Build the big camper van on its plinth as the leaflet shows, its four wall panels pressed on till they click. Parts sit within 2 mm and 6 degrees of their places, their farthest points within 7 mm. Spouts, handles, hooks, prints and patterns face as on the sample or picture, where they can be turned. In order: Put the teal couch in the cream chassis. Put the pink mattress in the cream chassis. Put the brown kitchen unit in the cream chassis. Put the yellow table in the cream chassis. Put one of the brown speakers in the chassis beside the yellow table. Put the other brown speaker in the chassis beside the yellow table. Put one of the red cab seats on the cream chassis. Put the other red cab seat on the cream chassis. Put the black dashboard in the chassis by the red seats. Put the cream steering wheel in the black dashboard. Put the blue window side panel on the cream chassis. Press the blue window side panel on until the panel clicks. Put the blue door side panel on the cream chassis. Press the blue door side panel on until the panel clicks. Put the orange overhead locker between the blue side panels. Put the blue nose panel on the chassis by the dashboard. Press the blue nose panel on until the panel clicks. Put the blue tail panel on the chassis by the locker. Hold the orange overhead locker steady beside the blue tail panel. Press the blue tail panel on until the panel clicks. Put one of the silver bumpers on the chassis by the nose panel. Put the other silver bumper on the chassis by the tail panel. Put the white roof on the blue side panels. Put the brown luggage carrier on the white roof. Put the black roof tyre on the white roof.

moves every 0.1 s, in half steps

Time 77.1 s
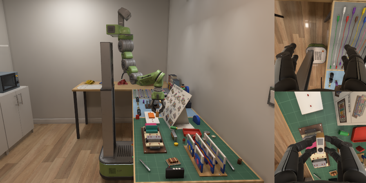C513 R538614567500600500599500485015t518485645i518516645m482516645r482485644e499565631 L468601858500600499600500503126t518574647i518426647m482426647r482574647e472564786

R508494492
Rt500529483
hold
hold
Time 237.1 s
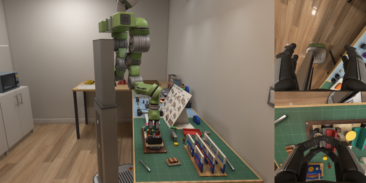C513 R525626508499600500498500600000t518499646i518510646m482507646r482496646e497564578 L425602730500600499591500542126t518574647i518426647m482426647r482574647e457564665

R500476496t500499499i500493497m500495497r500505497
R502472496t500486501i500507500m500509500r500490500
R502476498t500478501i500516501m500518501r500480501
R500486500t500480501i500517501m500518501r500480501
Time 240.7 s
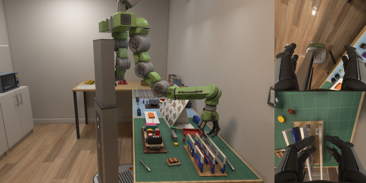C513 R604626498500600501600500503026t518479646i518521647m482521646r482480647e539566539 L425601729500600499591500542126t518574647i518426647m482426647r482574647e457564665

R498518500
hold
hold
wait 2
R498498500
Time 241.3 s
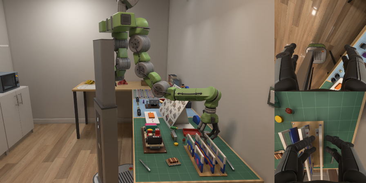C513 R604628498500600501600500503026t518479646i518521647m482521646r482480647e539567539 L425601729500600499591500542126t518574647i518426647m482426647r482574647e457564665

hold
R498498500
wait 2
Rt500505500i500495500m500495500r500505500
hold
Rt500505500i500495500r500505500
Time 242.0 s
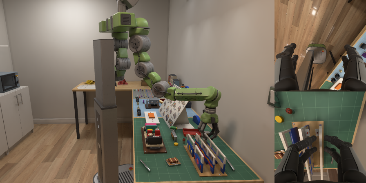C513 R604628498500600501600500503017t518484646i518517647m482517646r482483647e539567539 L425601729500600499591500542126t518574647i518426647m482426647r482574647e457564665

Rt500505500i500495500m500495500r500505500
Rt500505500i500495500m500495500r500505500
Rt500505500i500495500m500495500r500505500
Rt500505500i500495500m500495500r500506500
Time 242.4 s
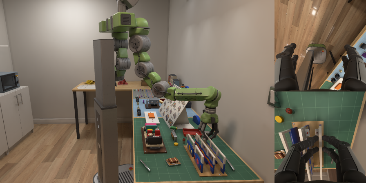C513 R604628498500600501600500503007t518489647i518512647m482512647r482489647e539567539 L425601729500600499591500542126t518574647i518426647m482426647r482574647e457564665

Rt500505500i500495500m500495500r500506500
Rt500499500i500499500m500499500r500503500
Rt500513493i500479489m500480490r500520489
Rt500527484i500462474m500462475r500537474
Rt500535475i500453460m500453460r500547459
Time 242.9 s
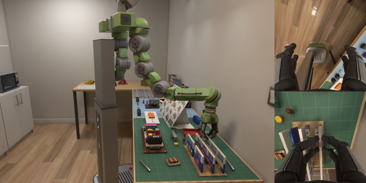C513 R604628498500600501600500503002t518492646i518510646m482510646r482492646e539567539 L425601729500600499591500542126t518574647i518426647m482426647r482574647e457564665

Rm500454461
Ri500454462m500454462r500545461
hold
Rr500545462
hold
R498488500
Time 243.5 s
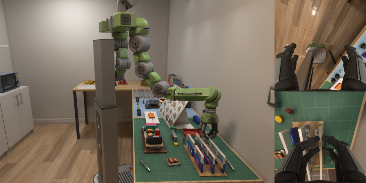C513 R604628498500600501600500503001t518493645i518509646m482509646r482493646e539567539 L425601729500600499591500542126t518574647i518426647m482426647r482574647e457564665

R498472500
R497446512500498500500
R496422530498494500500
R497410552498492500500
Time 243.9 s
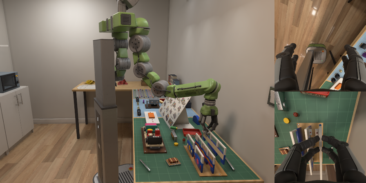C513 R604615503501600500600499506001t518493645i518510646m482509646r482492646e538566540 L425601729500600500591500542126t518574647i518426647m482426647r482574647e457564665

R494414574500490502500
R495424582500490502500
R497438576500490500500
R496454560502492500500
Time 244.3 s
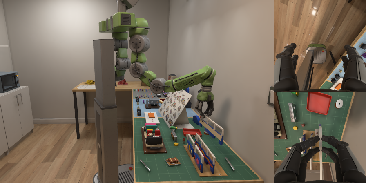C513 R603600519501600500599499513001t518493645i518510646m482509646r482492646e536563547 L425601729500600499591500542126t518574647i518426647m482426647r482574647e457564665

R496470540502496502500
R497482520
R498492506
hold
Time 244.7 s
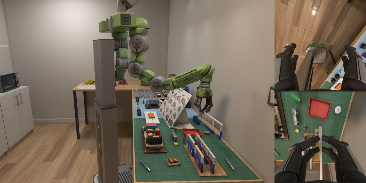C513 R603597523500600500599500514001t518493645i518510646m482509646r482492646e535560549 L425601729500600499591500542126t518574647i518426647m482426647r482574647e457564665

hold
hold
B497500496
B488500484
B474500468
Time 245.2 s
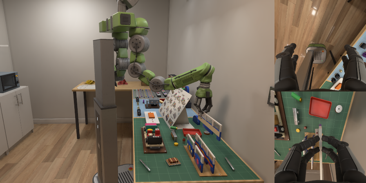C513 R600598520499600500599501512001t518493645i518510646m482509646r482492646e532560546 L427602730500600499591500540126t518574647i518426647m482426647r482574647e456564664

B461502453
B452503441
R486494495 B446504434
Rt500532478 B444503431
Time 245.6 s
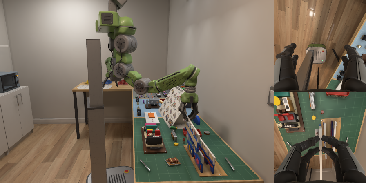C513 R566598492500600501600500495001t518493645i518510646m482509646r482492646e504560530 L430601727500600500597500525126t518574647i518426647m482426647r482574647e449564658

B446504433
B452503440
B461503451
R508500506 B473502465
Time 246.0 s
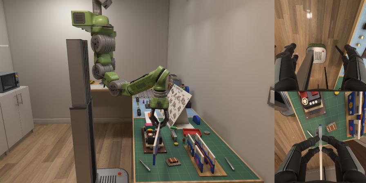C513 R525597469501600501597500478001t518493645i518509646m482509646r482492646e472560517 L433601725500600499600500507126t518574647i518426647m482426647r482574647e441564654

B486501482
hold
hold
hold
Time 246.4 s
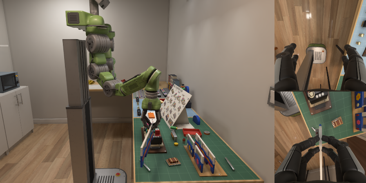C513 R519597466500600501597500475001t518493645i518509646m482509646r482492646e466560516 L435601725500600499600500504126t518574647i518426647m482426647r482574647e439564653

hold
hold
hold
hold
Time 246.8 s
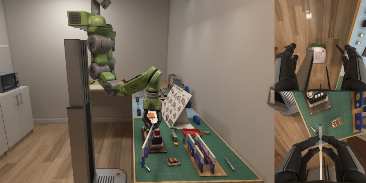C513 R519597466500600501597500475001t518493645i518509646m482509646r482492646e466560516 L435601725500600499600500504126t518574647i518426647m482426647r482574647e439564653

hold
hold
hold
R504500506
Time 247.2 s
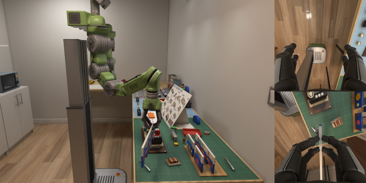C513 R519597466500600501597500475001t518493645i518509646m482509646r482492646e466560516 L435601725500600499600500504126t518574647i518426647m482426647r482574647e439564653

R507498516
R516498535500498500500
R529498554500496500500
R545498577500494500500
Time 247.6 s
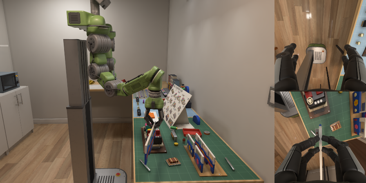C513 R523598473500600501597500476001t518493645i518509646m482509646r482492646e467561519 L435601725500600499600500504126t518574647i518426647m482426647r482574647e439564653

R558498593500492500500
R562498600500490500500
R560498605500490498500
R552498605500490498500
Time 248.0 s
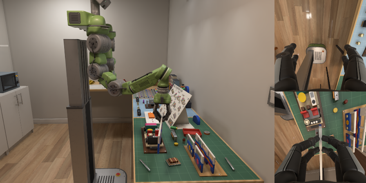C513 R536597494500600500598500483001t518493645i518509646m482509646r482492646e471562525 L435601725500600499600500504126t518574647i518426647m482426647r482574647e439564653

R543498608500490500500
R527498615500488500500
R513498617502488498500
R499498618502488498500
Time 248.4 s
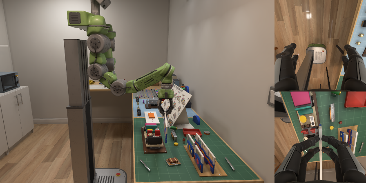C513 R543598519500600499600500491001t518493645i518509646m482509646r482492646e473563533 L435601725500600499600500504126t518574647i518426647m482426647r482574647e439564653

R491498617502490500500
R489502617502490500500
R489510615502490500500
R490536599500490500500
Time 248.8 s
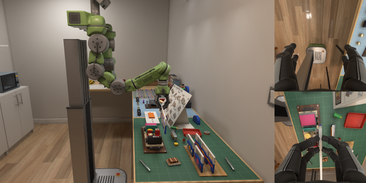C513 R541598544500600500600500499001t518493645i518509646m482509646r482492646e470564540 L435602725500600499600500504126t518574647i518426647m482426647r482574647e439564653

R493564579500492500500
R497578546502494500500
R499572516
R498552500502498498500
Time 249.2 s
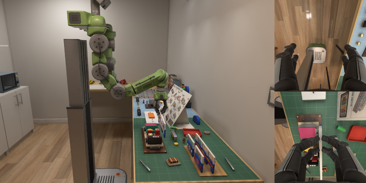C513 R541613556499600499600501503001t518493645i518509646m482509646r482492646e468573543 L435602725500600499600500504126t518574647i518426647m482426647r482574647e439564653

R496532496
Re490470497
R498502498500500500500
hold
